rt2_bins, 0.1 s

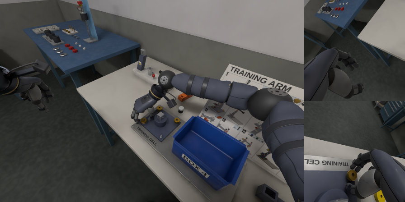R 497 52 40, 0 0 -100, -31 95 0, 35, tips 15 21 124, 23 71 125, 6 72 125, -10 40 66, -21 39 59. L 430 379 203, 1 0 -100, -91 -42 0, 38, tips 15 -20 124, 24 -73 125, 6 -73 125, -10 -40 66, -22 -39 60. Base. Head 2 44. Camera 132 3 521, 71 3 -70, 4 -100 0

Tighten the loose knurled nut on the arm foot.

0 128 129 128 128 128 169 160 128 128 128 128 128 128 128 128 128 128 128 128 128 128 128 128 128 128 128 128 128 154 128 128 128 128 128 128 128 128 128 128 128 128 128 128 128 128 128 128 128 128
